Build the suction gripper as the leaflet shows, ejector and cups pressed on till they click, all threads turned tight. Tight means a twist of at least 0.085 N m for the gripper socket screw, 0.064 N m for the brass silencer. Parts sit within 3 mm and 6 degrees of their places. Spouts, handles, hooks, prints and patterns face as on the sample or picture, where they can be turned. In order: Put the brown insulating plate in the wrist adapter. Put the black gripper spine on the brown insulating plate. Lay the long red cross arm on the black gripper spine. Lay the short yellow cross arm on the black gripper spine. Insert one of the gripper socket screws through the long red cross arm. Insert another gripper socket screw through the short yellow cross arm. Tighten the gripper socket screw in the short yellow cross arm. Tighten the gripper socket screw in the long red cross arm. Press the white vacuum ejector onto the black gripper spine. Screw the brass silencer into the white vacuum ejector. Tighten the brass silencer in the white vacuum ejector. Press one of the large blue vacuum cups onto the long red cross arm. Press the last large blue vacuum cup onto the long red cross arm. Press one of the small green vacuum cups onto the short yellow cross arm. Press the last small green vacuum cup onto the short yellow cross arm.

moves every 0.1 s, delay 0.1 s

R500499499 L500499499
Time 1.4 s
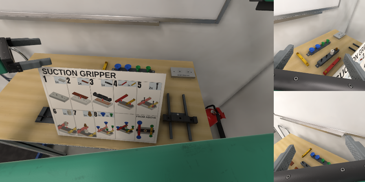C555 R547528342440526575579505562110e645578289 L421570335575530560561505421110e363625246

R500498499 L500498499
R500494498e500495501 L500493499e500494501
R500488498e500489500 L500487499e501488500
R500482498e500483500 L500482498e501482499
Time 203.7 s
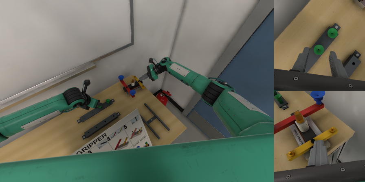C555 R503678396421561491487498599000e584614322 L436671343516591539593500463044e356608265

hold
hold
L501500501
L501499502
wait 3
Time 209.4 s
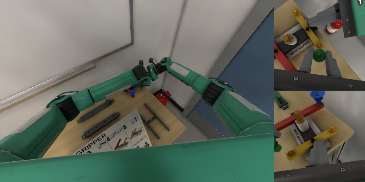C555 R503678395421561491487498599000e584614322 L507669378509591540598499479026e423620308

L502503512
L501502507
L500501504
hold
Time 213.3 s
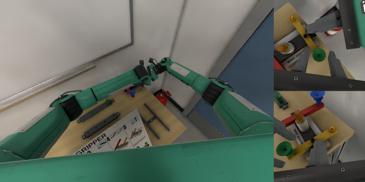C555 R503678395421561491487498599000e584614322 L507672382510591541598499479040e425620308

hold
hold
hold
L500495501
L499489500500500500504
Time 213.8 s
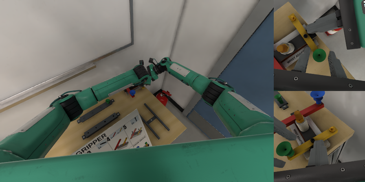C555 R503678395421561491487498599000e584614322 L508672382510591540598499479040e425620308

L495483499
L489482496500501500500
L476485490500502500500
L463490483500503500500
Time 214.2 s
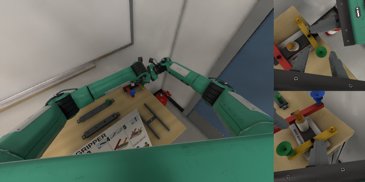C555 R502678395421561491487498599000e584614322 L500663378510591541597499477044e418618308

L456495479499503500500
L454499478499504500500
L454502478500504500500
L454504478500504501500
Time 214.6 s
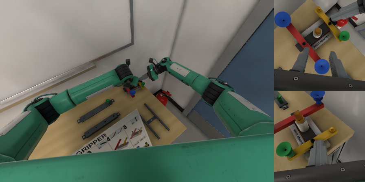C555 R503678395421561491487498599000e584614322 L484662370513590541596499472044e398619300

L454506478499504501500
L455506479500504500500
L454508479500504500500
L455509479500504500500
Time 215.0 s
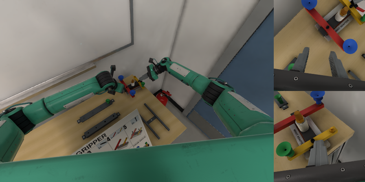C555 R503678395421561491487498599000e584614322 L464664360515590540594500467044e379617288

L459511480499503500500
L465513483499502500500
L477513489500502500500
L488512495
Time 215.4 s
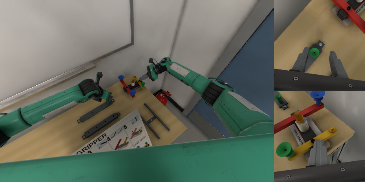C555 R503678396421561491487498599000e584614322 L449669353516590540593500463044e366614276

L496508499
L499503501
hold
hold
hold
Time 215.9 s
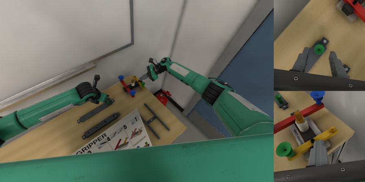C555 R503678396421561491487498599000e584614322 L448671352516590540593500463044e365614275

hold
L503500502
hold
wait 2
L501505503
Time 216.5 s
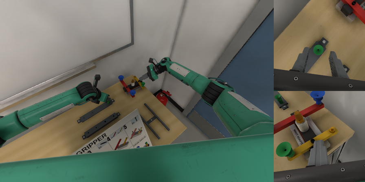C555 R503678396421561491487498599000e584614322 L448671352516590540593500463044e366614275

L502511505
L503518506
L503522506
L503522504
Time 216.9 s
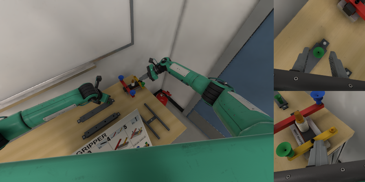C555 R503678396421561491487498599000e584614322 L449677354516590540593500463044e368617275

L502518503
L500513502500500501500
L500509501
L501505501
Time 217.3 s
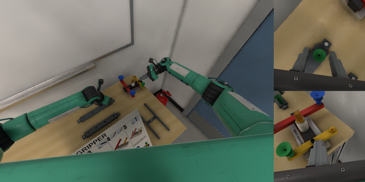C555 R503678396421561491487498599000e584614322 L449683354516590540593500463044e370619275

L501502501
hold
L501500501499500500472
hold
L501501501500500500500
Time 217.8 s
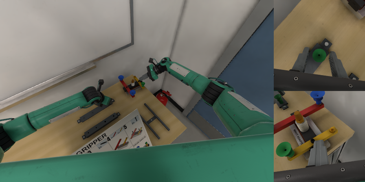C555 R503678396421561491487498599000e584614322 L449683354516591539593500463044e370619275

hold
hold
hold
hold
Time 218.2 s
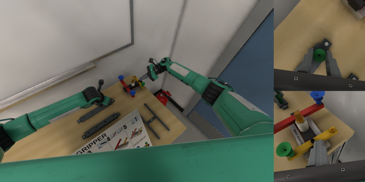C555 R503678396421561491487498599000e584614322 L449684354516591539593500463026e370619275

hold
L500494501
L501487502e496493504
L505476506e498490510
L510469512
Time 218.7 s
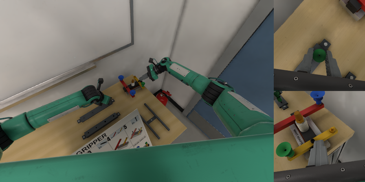C555 R503678396421561491487498599000e584614322 L450678355516590540593500463026e369617277

L519466521500501500500
L526469529500502500500
L531474534500503500500
L534478535
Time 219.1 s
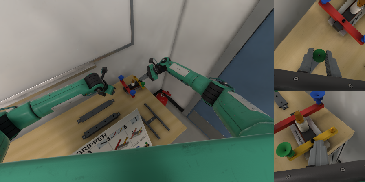C555 R503678396421561491487498599000e584614322 L462663367517590539592500460026e377614288

L535482537500502500500
L535485538500502500500
L535489539500502501500
L535493539500502500500
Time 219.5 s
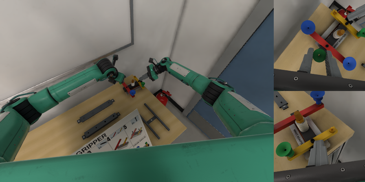C555 R503678395421561491487498599000e584614322 L476657383518591538590500457026e393612302

L536499539500502500500
L534506537501502500500
L528517530
L519526522501501500500
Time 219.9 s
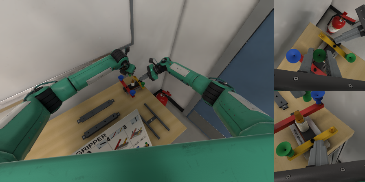C555 R503678395421561491487498599000e584614322 L488660395519591538589500455026e410610312

L510526512
L503520505
L500511502
L499504501
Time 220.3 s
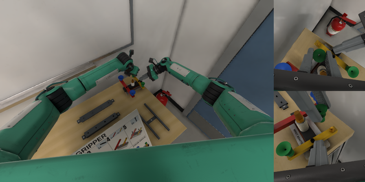C555 R503678395421561491487498599000e584614322 L491668398519590538589500455026e416612312

hold
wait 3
L499501501
L498502501
hold
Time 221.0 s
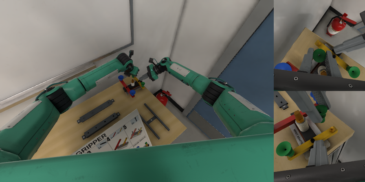C555 R503678395421561491487498599000e584614322 L491668398519590538589500455026e415612312

hold
hold
L502502505499500500500
L505503509
L507504513499500500500
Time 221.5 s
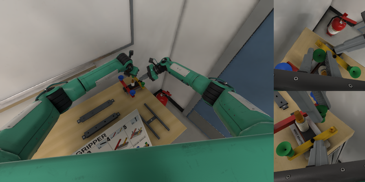C555 R503678395421561491487498599000e584614322 L491668399519591537589500455026e418611313

L507505514499500500500
L505504511
L502503507
hold
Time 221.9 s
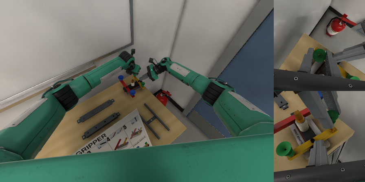C555 R503678395421561491487498599000e584614322 L493670404519591536589500455026e423610314

L500501502
hold
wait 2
L501502500
L501503500
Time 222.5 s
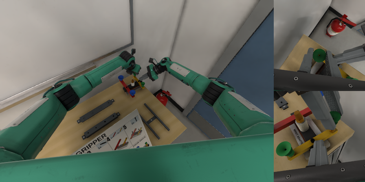C555 R503678395421561491487498599000e584614322 L494670404519591537589500455026e423610314

L500505501
L500506501
L500506501
L500506501
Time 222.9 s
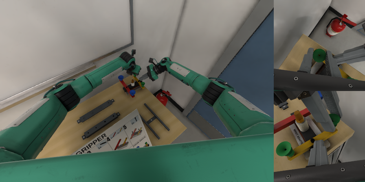C555 R503678395421561491487498599000e584614322 L494671404519591537589500455026e424610314

L500508501
L500508501
hold
L500508501
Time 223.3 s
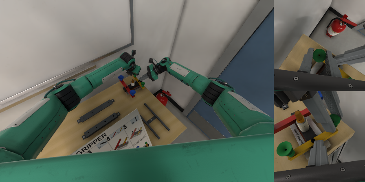C555 R503678396421561491487498599000e584614322 L494673404519591537589500455026e424611314

hold
L500503501
L500506501
L500512501
L500516501
L500519501
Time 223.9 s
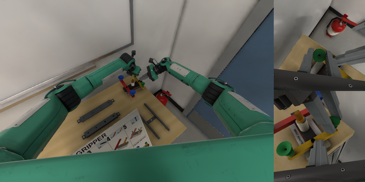C555 R503678396421561491487498599000e584615323 L494673405519591537589500455026e425611315

L500520501
hold
hold
L500513501
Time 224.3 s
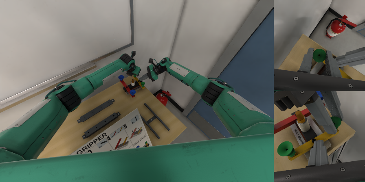C555 R503679396421561491487498599000e584615323 L494673406520590538589499454026e425611315

L500506501
L500503501
L500499500499500501500
hold
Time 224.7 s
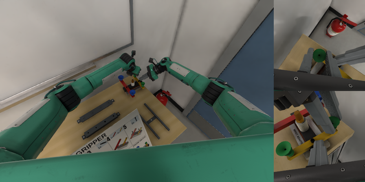C555 R503678396421561491487498599000e584614322 L494673404519591537589500454026e424611314

hold
hold
L500500501499500500514
hold
L500501501
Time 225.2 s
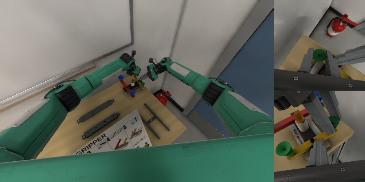C555 R503678395421561491487498599000e584614322 L494673404519591537589500454040e424611314

hold
hold
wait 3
R502521493 L500495501
R502514493 L500487500500500500503
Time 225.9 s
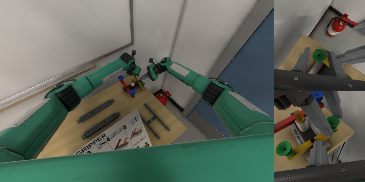C555 R503678395421561491487498599000e585614322 L494673404519591536589500454040e424610314

R504502495 L499475498
R507488497 L497465494500500500512
R514471499 L493458485
R522458500501500499511 L491456475500500500511
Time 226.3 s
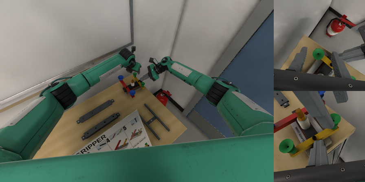C556 R505675392424564489487500599000e592611319 L493661401519591537589500455055e417606312

R527456500 L490458472
R528457501500499500522 L491463475500500500504
R527461503 L493474483
R524467502500500500509 L496485490
